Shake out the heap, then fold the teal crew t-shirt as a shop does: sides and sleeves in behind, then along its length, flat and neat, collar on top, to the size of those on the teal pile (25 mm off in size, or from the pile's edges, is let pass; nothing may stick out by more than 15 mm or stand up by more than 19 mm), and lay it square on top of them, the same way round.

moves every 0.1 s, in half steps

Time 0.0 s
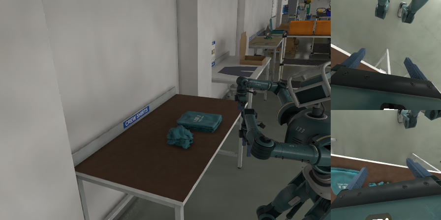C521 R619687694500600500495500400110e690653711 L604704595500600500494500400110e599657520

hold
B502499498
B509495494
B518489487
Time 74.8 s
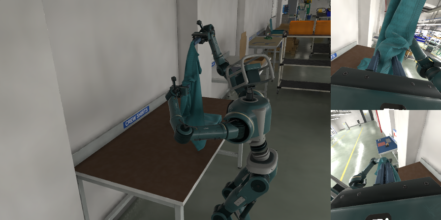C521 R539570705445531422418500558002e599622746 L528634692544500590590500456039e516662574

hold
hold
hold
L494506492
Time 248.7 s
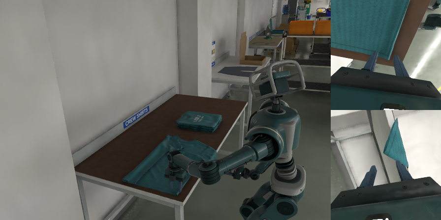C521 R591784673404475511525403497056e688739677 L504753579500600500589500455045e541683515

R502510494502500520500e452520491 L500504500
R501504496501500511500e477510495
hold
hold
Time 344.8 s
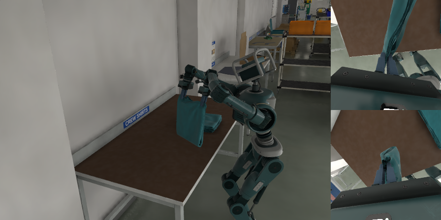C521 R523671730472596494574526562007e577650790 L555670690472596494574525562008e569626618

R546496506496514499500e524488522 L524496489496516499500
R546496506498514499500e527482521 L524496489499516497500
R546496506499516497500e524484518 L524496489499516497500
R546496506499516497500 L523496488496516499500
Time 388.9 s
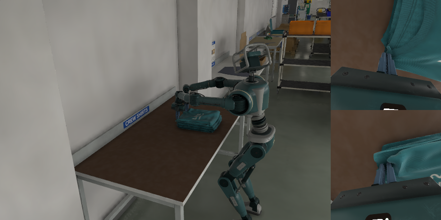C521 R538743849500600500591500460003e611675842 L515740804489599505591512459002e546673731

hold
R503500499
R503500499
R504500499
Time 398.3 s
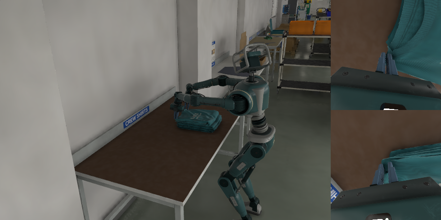C521 R537743856485599506590516460013e619674851 L511741805485599507590516460006e547674733

R492500504501500503500 L492500504501500503500
R491500503503500505510 L492500504501500504510
R492502504 L492502504501500504500
R495502503501500503506 L495500503501500503506
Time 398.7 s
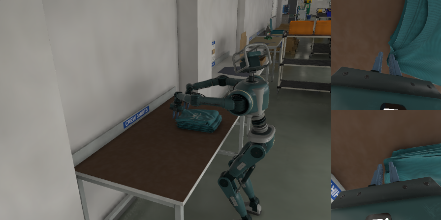C521 R536742857483598508590519460022e619674851 L510741806483598507590519460023e548674734

R493502502501500503500 L493502502501500503500
R493502502501500503500 L492502504501500503500
R495502503501500503500 L495502503501500503500
hold
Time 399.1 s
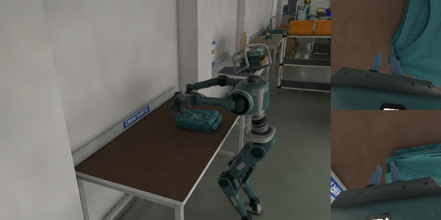C521 R535742857481598508590520461024e619674851 L509741807481598508589521460025e548674734

hold
hold
R497504503501500503500 L495502503501500503500
R494504506501500504500 L491502503
R493504508501500504500 L490504505501500504500
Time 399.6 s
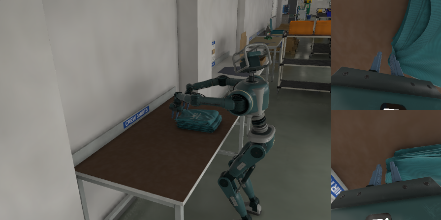C521 R534742858480598509589522461024e619674851 L508741807480598509589522460025e548675734

R494506511503500505500 L489504507503500505500
R494506511503500505500 L490504505503500505500
R494506511503502505500 L490502505501500504500
R494506513503502505500 L489502507501500504500
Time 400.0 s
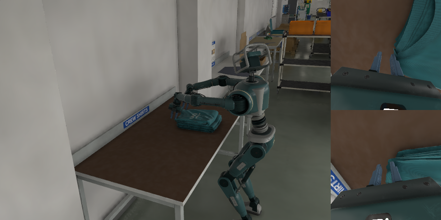C521 R533742859477597510589525461024e620675851 L506742808477597510588525461025e548675735

R494506513503500505500 L489502507503500505500
R494506513503500505500 L488502505503500505500
R494506511503500505500 L488502505503500505500
R494504511503500505500 L488502505
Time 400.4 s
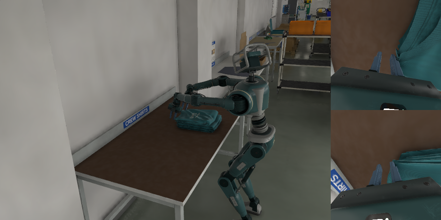C521 R532743861474596512588529461024e620675852 L504742809473596512587529461025e549675735

R493500508 L488500505501500504500
R494486506501500503500 L492488506503500505500
R493474502501500503500 L494474505
R495466503503500505500 L495466503501500503500
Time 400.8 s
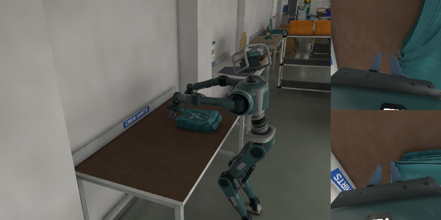C521 R531741863471595513587531462024e620674852 L502740810471595513587532461025e549674736

R495466503 L495466503501500503500
R495466503501500503500 L495468503501500503500
R493468502501500503500 L494470500501500503500
R496480501 L496482499
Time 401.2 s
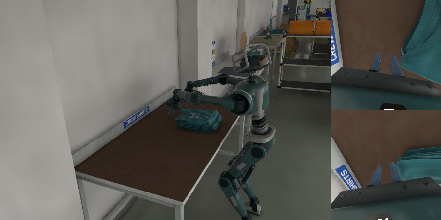C521 R530734863469594514586534462024e621671853 L501733811469594514586534462025e548671735

L498494499
hold
hold
L517504499497500495500
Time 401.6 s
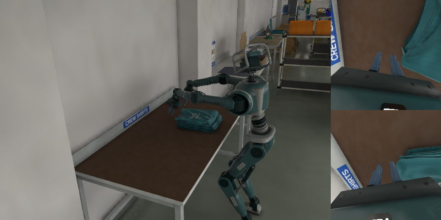C521 R529733863469594514586534462024e621671853 L500732811469594514586534462025e548670735

L534506498497500491500
L540508498495500488500
L539508497495500488500
L540508500495500488500
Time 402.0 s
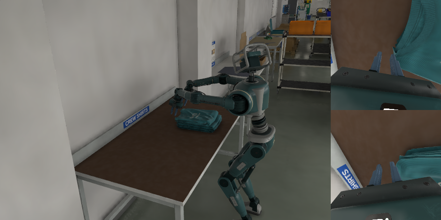C521 R529733863469594514586534462024e621671853 L508733810476596511588526461025e548670734

L538508499495500490500
L525512500496500492500
L511518499
L503522499499500497500
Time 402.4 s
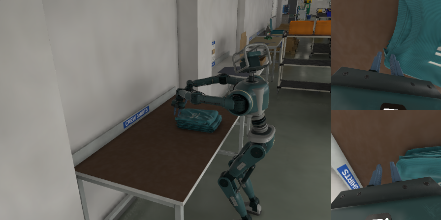C521 R529733863469594514586534462024e621671853 L513736810481598508589521460025e548671735

L501522498
L501520498
L500518500
L495512503
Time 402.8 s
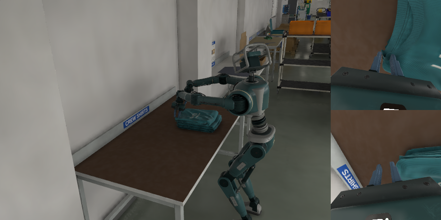C521 R529733863469594514586534462024e621671853 L514740810482598508590520460025e549674735

L490506505501500503500
L488504505
L488504505503500505500
L486502506503500505500
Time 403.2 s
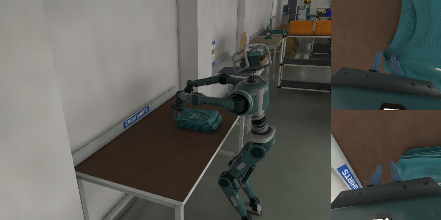C521 R529733863469594514586534462024e621671853 L511741811480598509589522460025e550675737

L486502506503500505500
L486504506501500504500
L484504505501500504500
L486504506503500505500
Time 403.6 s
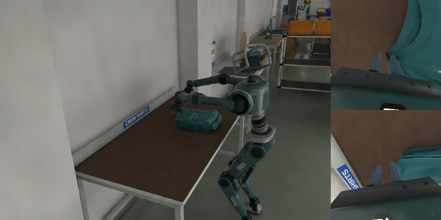C521 R529733863469594514586534462024e621671853 L508742812477597510588525461025e551676738

L486504506503500505500
L486504506503500505500
L486502506503500505500
L487482502501500504500
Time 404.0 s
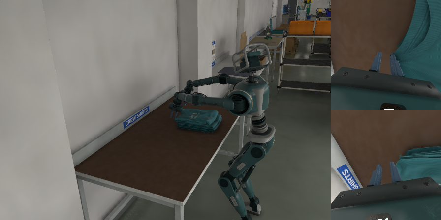C521 R529733863469594514586534462024e621671853 L505742813474596512587529461025e552676740

L489460501501500504500
L491448501503500505500
L489452501503500505500
L494472500
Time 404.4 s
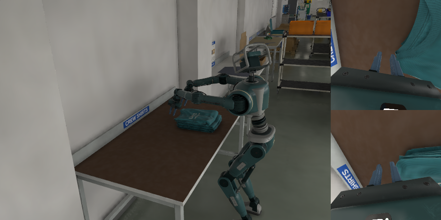C521 R529733863469594514586534462024e621671853 L503733813470595513586532461025e551672738

L497490501
L500500500
hold
R501498498500500500503 L503498499500500500503
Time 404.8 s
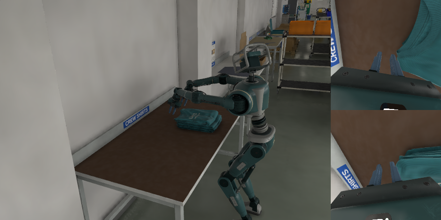C521 R529733863469594514586534462024e621671853 L503732813470595513586533461025e550671738

R504486487501500503500 L511486493501500503500
R506474475501500504503 L519474487503500505504
R506468466503500505500 L522468482503500505500
R507468464503500503503 L525468481503500505500
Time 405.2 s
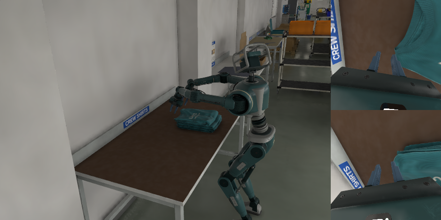C521 R530728859466593515585537463030e623668854 L506727811468593515585536462031e547667732

R506468466501500503500 L525468481503500505500
R506468466501500504503 L524468483501500504506
R506468466503500505500 L524468483501500504500
R508470469 L524470484503500505500
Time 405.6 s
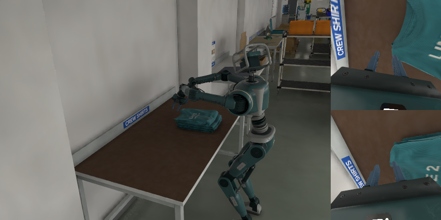C521 R532722851464592516584540463036e625664856 L511720807464592516584540462037e544661724

R504482480499500502500 L516482490
R500494494499500502500
hold
hold
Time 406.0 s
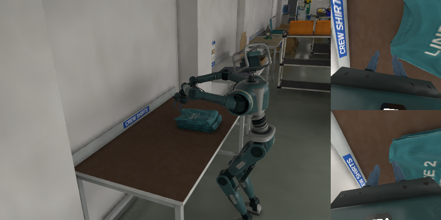C521 R532719849463591517583541463036e626662856 L513718806463591517583541463037e543659722

B499500500
B493500500
B481500500
B468500500
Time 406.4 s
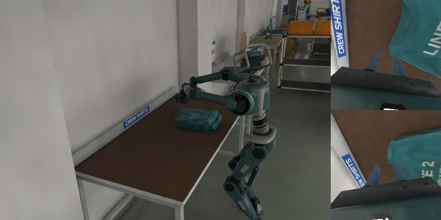C521 R533720848463591516584541463036e629662854 L515719805463591517583541463037e546659721

R505494497 B456500500
B446500501
L501498498 B440499501
B436499500
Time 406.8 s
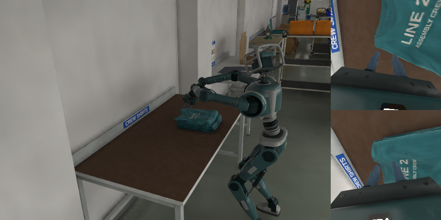C521 R550719838463591516584541463036e647662844 L532718795463591517583541463037e565659710

B437499500
B440500500
B446500501
B456500500
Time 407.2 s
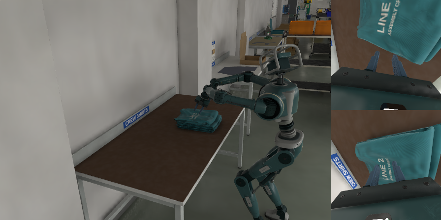C521 R576719823463591517583541463036e670662831 L558718780463591517583541463037e588659697

B467499500
B479499500
hold
hold
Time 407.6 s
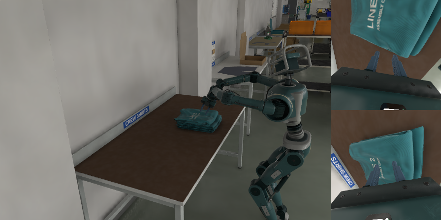C521 R585719819462591517583541463036e679662826 L567718775462591517583541463037e597659692

hold
hold
hold
hold
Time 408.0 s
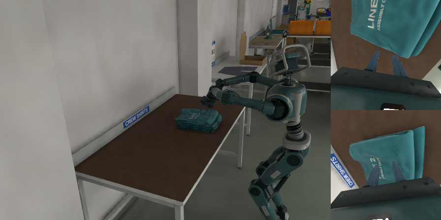C521 R585719819463591516584541463036e678662826 L566718776463591517583541463037e596659692

hold
R515514500501500503500 L515514500501500503500
R530526499503500505500 L530526499503500505500
R538532499502500507500 L536532499502500507500
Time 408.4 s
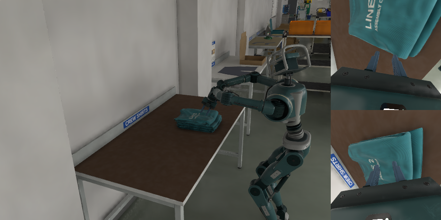C521 R588722819461590517583543464036e681663828 L569721775461590517583543463037e596659692

R536532499502500507500 L534532498502500507500
R536532499503500505500 L534532498502498507500
R536532499503500505500 L534534498502498507500
R535532501502500507500 L535532501505500506500
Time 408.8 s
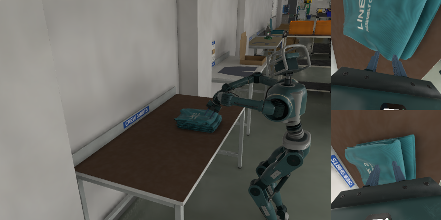C521 R595728818457588519581547465036e689666833 L576728775456588519581547465037e596661692

R534530500502500507500 L534530500505500506500
R521518500 L521518498
hold
L500500500
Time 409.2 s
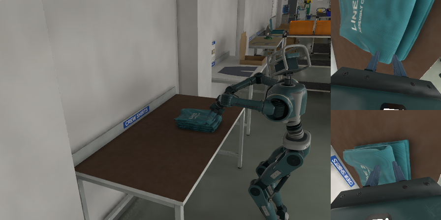C521 R600733818454587520579550465036e693668835 L581732775454587520579550466037e596662692

hold
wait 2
L499500502
R499500502
L499502502
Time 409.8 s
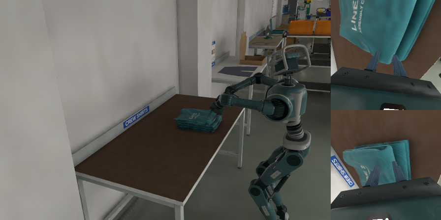C521 R600733819454587520579550465036e693668835 L581732775454587520579550466037e596663693

hold
hold
hold
R500510500 L501510498
R503522499502500501503 L503520499500500500503
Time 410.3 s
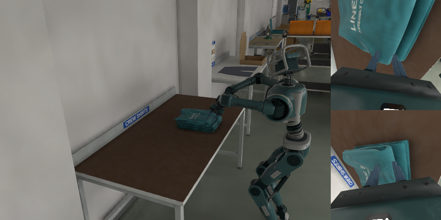C521 R600734819454587520579550465036e693668835 L581733775454587520579550465037e596663693

R503528499 L503526499
R503524499500500500500 L502526501
R500522500 L501524498
R500520500 L500518500
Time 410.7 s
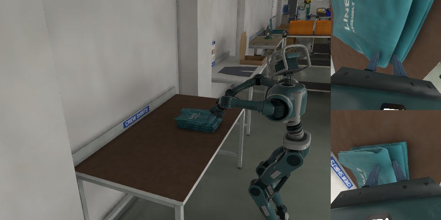C521 R600739818454587520579550465039e693671835 L582738775454587520580550465037e596666693

R500516500e496502499 L498514499
R500514500e496498499 L500514500
R500510500 L500510500
hold
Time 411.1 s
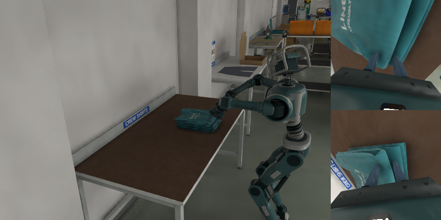C521 R601742818454587520579550465039e692671835 L581741775454587520579550466040e596668694

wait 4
R497502501 L500502500
L497504501
hold
hold
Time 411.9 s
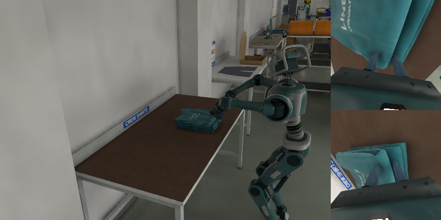C521 R600742819454587520579550465039e692671835 L581741775454587520579550466040e596668694

R500502500
L500502500
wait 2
R500502500 L500504500
R500504500
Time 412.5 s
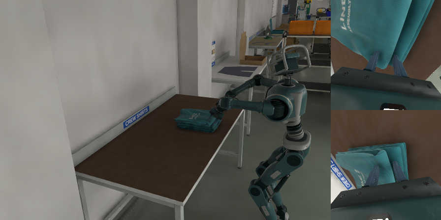C521 R600742818454587520579550465039e692672835 L581741775454587520579550466040e596668694

L498504499
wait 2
R497502501 L497504501
R497504501 L497506501
R500504500
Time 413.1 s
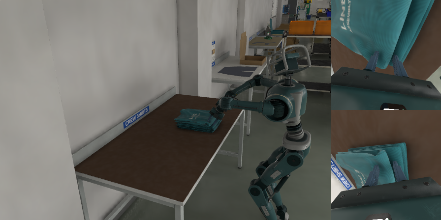C521 R600743819454587520579550465039e692672835 L581742775455587520580550466040e596668694

hold
R500502500
hold
hold
L500504500
L500506500
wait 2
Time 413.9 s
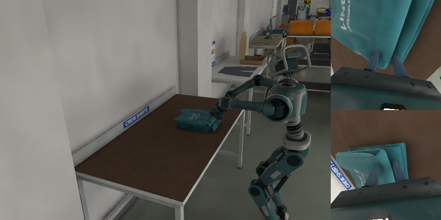C521 R600743819454587520579550465039e692672835 L581742775454587520579550466039e596669694

hold
R497502501500500500496 L497504501500500500496
R495502503500500500492 L495504503500500500491
R495504503
R496504501500500500495 L493504502499500502494
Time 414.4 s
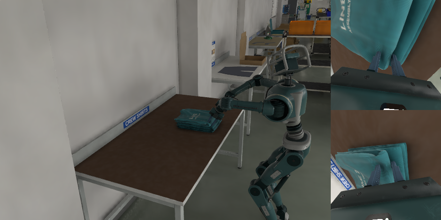C521 R600743819454587520579550466031e691672835 L581742775455587520580550466030e596669694

R496504501 L495504503
R495504503500500500495 L495504503500500500496
R495504503 L493504502
R495504503500500500495 L493504502500500500495
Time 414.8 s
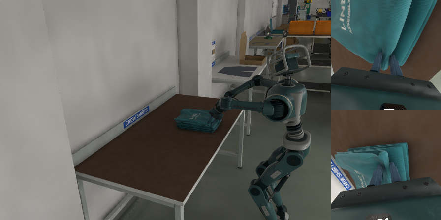C521 R599744819454587520579550466018e691673834 L580743776454587520579550465019e596669694

R495506503 L493506502
R495506503500500500494 L495506503500500500494
R495504503 L495506503
R495504503498500499495 L495504503500500500495
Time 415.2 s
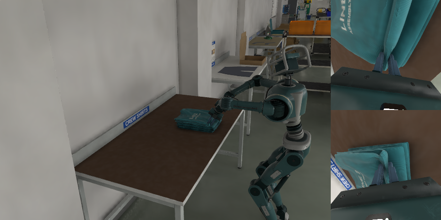C521 R598744819454586520579550466014e690673834 L579743776454587520579550465015e596669695

R494504505 L493504502
R494504505500500500494 L493502502500500500495
R494504505 L493502502
R494504505 L493504502
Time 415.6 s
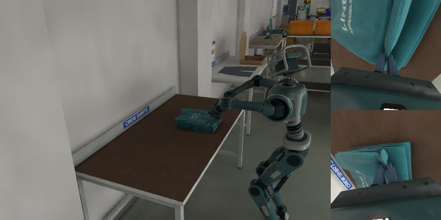C521 R597743820454586520579551466010e690673834 L578743776454586521579550465010e596669695

hold
hold
R499508504501500498504 L497504501
R499508504501500498490 L497504501498500499495
hold
